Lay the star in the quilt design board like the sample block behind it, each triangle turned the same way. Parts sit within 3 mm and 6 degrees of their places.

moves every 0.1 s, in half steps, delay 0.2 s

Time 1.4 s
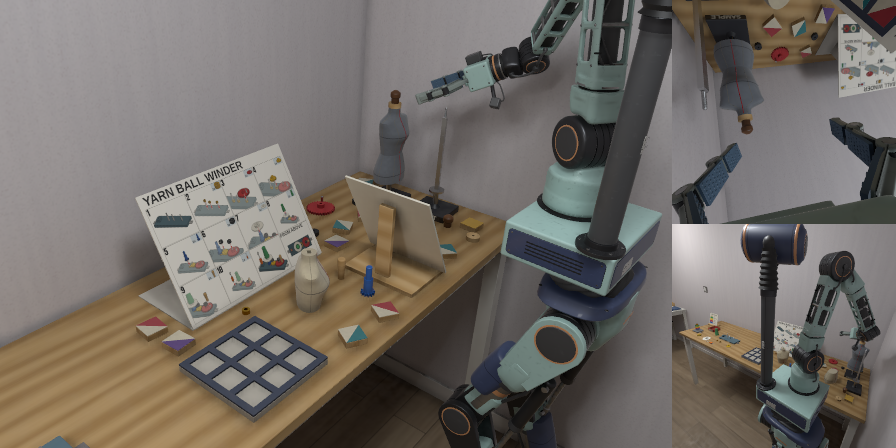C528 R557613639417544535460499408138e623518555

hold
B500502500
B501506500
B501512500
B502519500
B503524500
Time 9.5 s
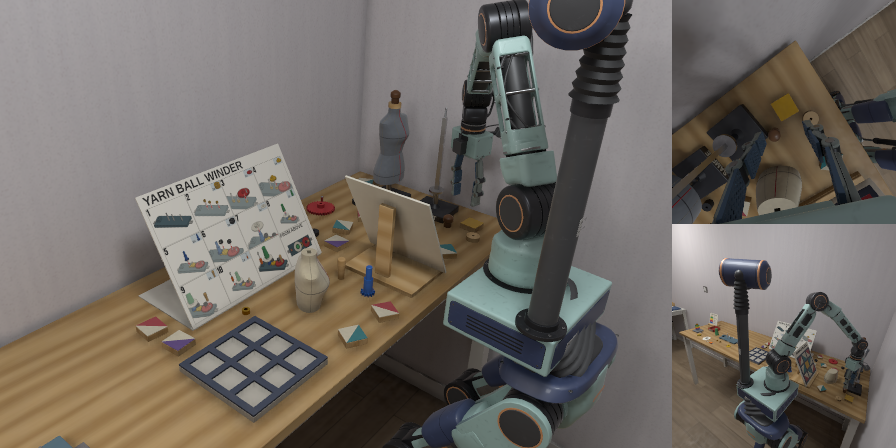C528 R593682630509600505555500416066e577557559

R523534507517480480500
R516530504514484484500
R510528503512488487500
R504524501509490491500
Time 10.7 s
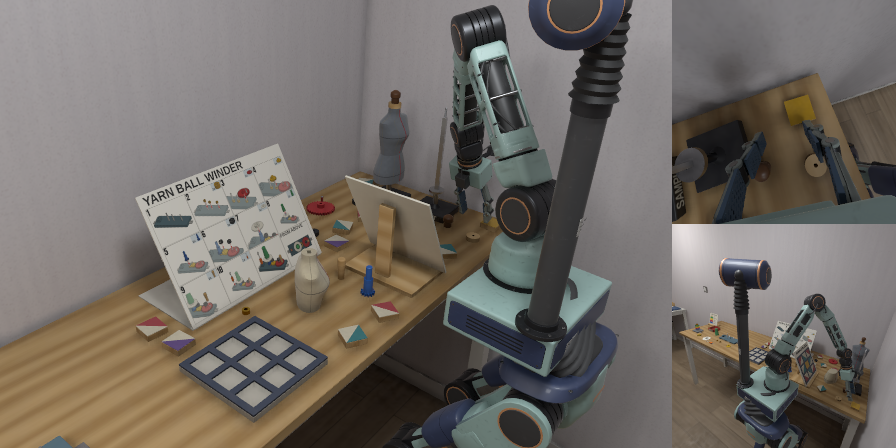C528 R600694632526593527572500431066e567561561

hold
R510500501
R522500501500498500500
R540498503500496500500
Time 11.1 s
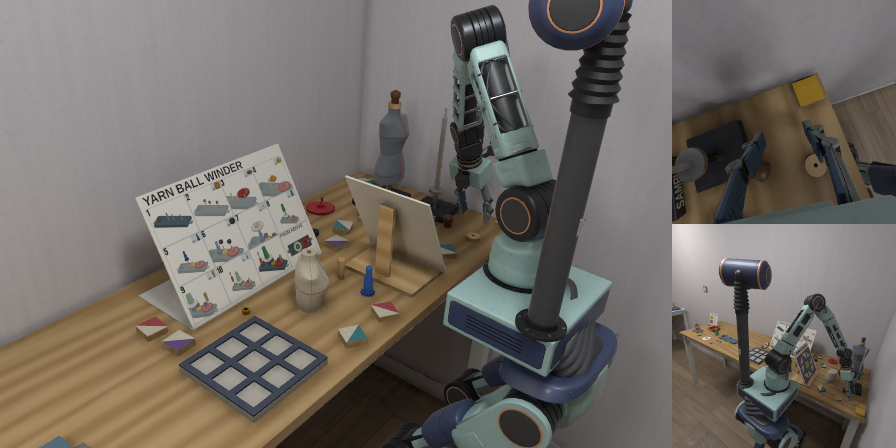C528 R600694632526593527572500431066e568561561

R550498503500494500500
R548500503
R536500501500498500500
R522500503500498500500
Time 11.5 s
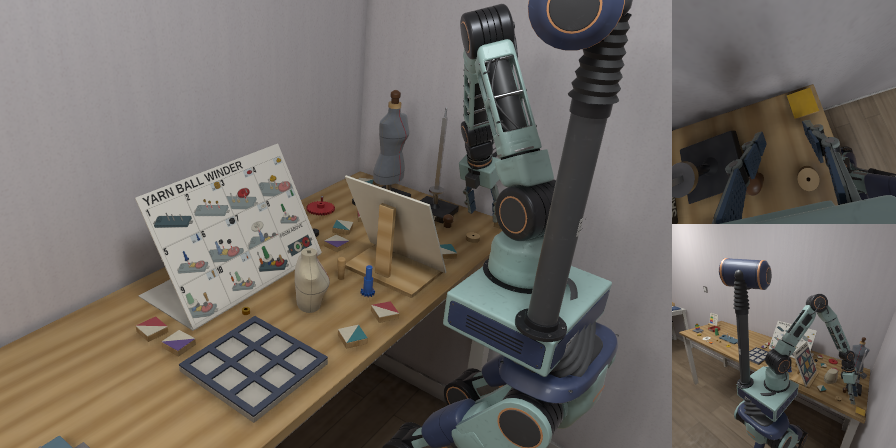C528 R609694633525593528574500433066e575560563

R514500502
hold
hold
hold
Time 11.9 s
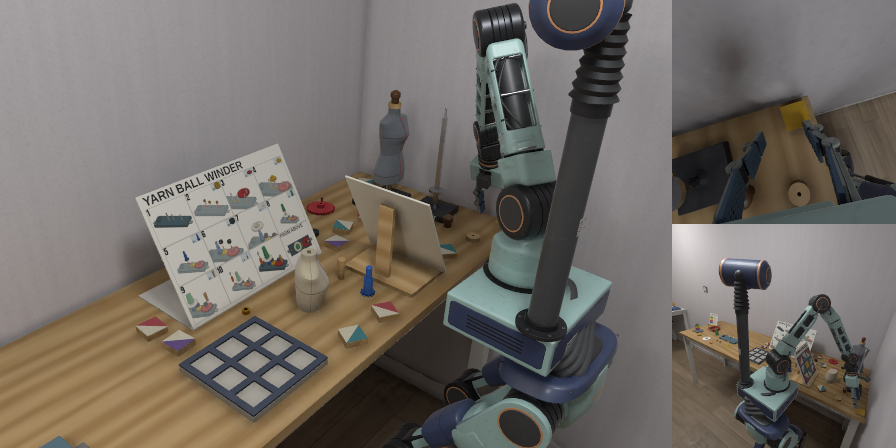C528 R613694633525593528575500434066e578559563

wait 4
R508500501500498500500
R516500502
R526500502500496500500
R534500503500494500500
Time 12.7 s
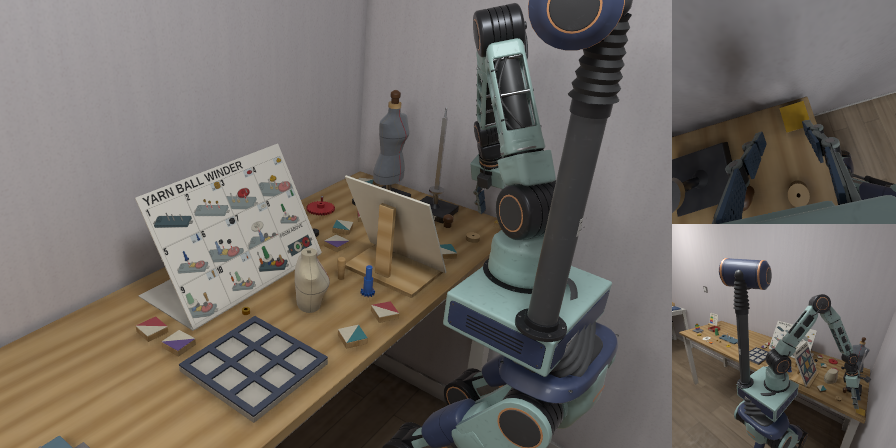C528 R614694633525593528575500434066e579559564

R534500503
R526500504502496500500
R514500502
R510500501
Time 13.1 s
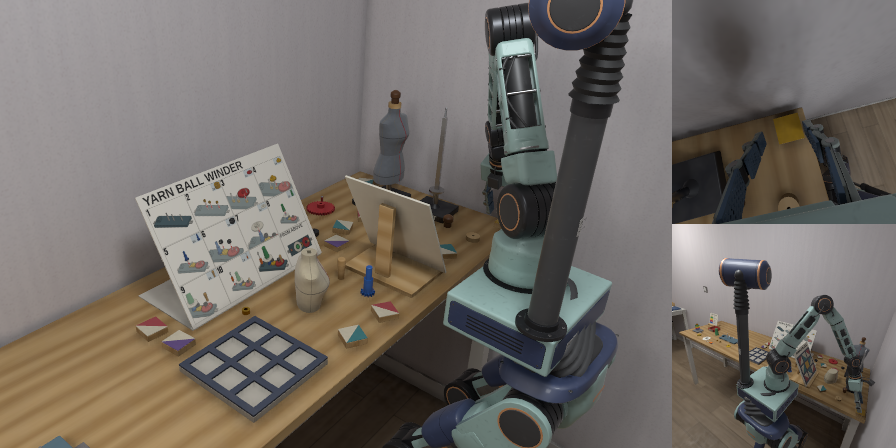C528 R621694634524593529577500437066e585559565

hold
hold
hold
hold
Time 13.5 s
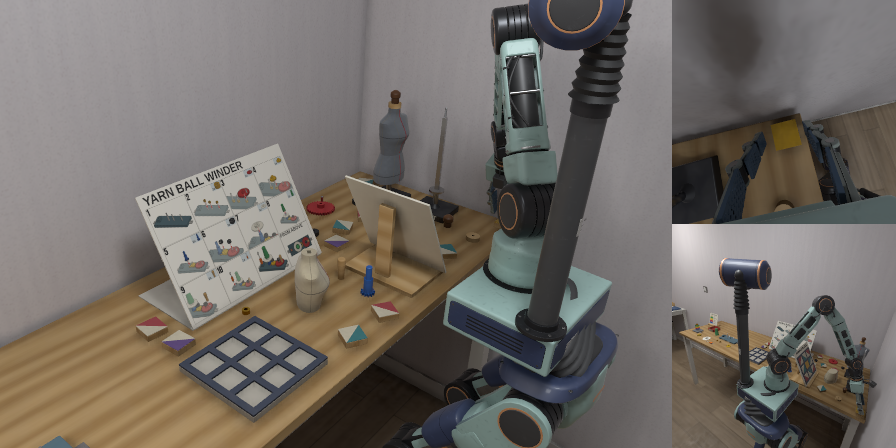C528 R623694634523593530578500438066e587559565

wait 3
R500506498498500500493
R500514498
R498520500500500500500
R498522500
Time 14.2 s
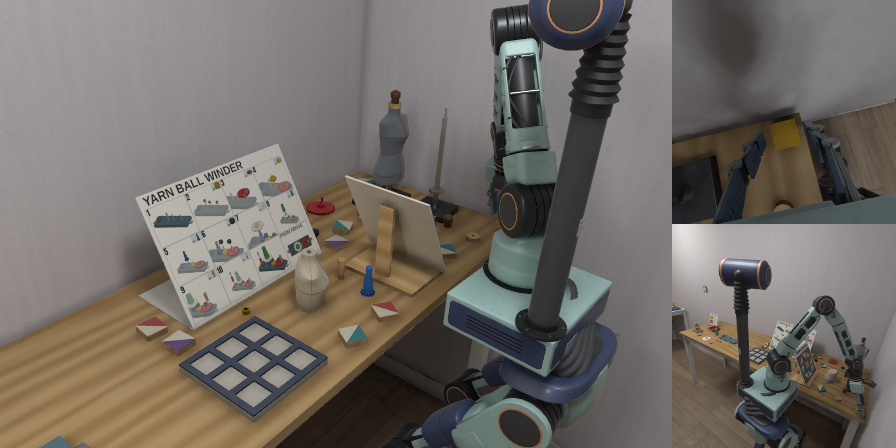C528 R623696634523593529578500438066e586560566

R500518500
R500512500500500500475
hold
hold
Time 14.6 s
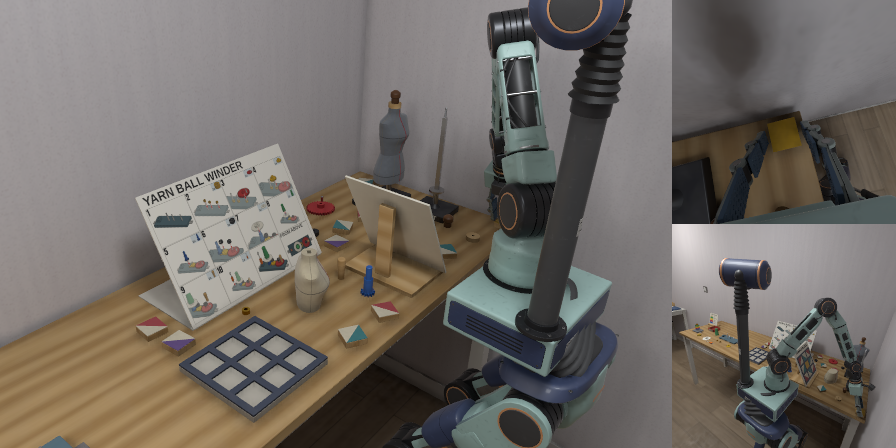C528 R623700634523593529578500438053e586562569

hold
R500486500500500500490
R498472500500500500490
R492452499500496500500
